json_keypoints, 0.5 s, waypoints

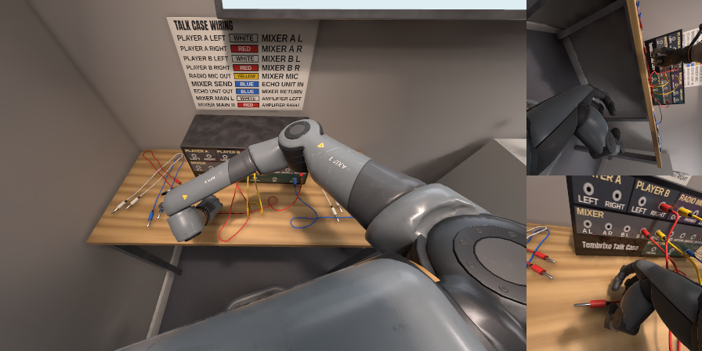R 474 103 830, 25 29 -92, 65 -75 -7, 12, tips 17 26 107, 26 67 109, 6 44 75, -13 40 67. L 85 146 736, 21 -96 19, -87 -9 49, 12, tips 17 -26 108, 26 -66 109, 6 -44 75, -13 -40 66. Base. Head -16 52. Camera 122 -21 1439, 59 -17 -79, -28 -96 0
{"right": {"points": [444.7, 68.1, 940.7, 463.8, 115.6, 830.9, 484.9, 91.3, 828.8], "thumb": [17.2, 26.5, 107.4], "index": [25.7, 66.6, 109.2], "middle": [5.6, 43.9, 74.7], "ring": [-13.1, 40.4, 66.5]}, "left": {"points": [60.0, 261.0, 712.8, 71.0, 144.5, 743.9, 99.0, 147.4, 728.1], "thumb": [17.5, -26.0, 108.0], "index": [25.7, -65.9, 109.1], "middle": [5.6, -43.8, 74.7], "ring": [-13.1, -40.0, 66.5]}, "base": [0.0, 0.0, 0.000], "head": [-0.286, 0.909]}

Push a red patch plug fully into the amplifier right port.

{"right": {"points": [448.7, 70.2, 930.9, 466.7, 118.3, 821.1, 488.1, 93.6, 818.7], "thumb": [17.2, 26.5, 107.3], "index": [25.9, 66.5, 109.3], "middle": [5.6, 43.5, 74.4], "ring": [-13.2, 40.7, 66.8]}, "left": {"points": [59.8, 261.0, 712.9, 70.7, 144.5, 744.1, 98.9, 147.4, 728.2], "thumb": [17.4, -26.1, 108.0], "index": [25.8, -65.9, 109.1], "middle": [5.6, -44.2, 75.1], "ring": [-13.3, -40.0, 66.6]}}
